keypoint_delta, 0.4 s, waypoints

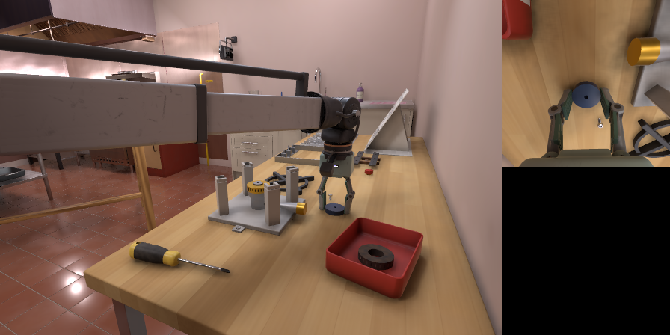R 196 294 629, 0 100 0, -89 0 46, 47. Base. Camera 311, -1 28 96, 100 4 0

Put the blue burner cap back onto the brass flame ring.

R500483500491501504509501495 B500500500
